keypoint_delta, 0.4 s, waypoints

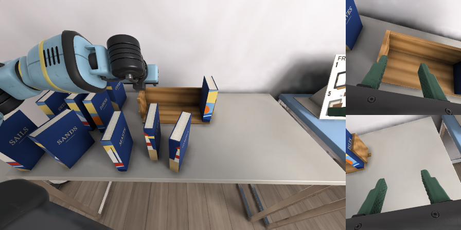R 406 193 222, 1 65 76, 100 0 -2, 60. L -102 241 446, 1 68 73, 100 -1 0, 54. Base. Head 17 42. Camera 458, 0 67 74, 100 0 0

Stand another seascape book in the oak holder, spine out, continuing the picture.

R500499500500501500500501500 L376502478498502499498502498 B500500500 E500500
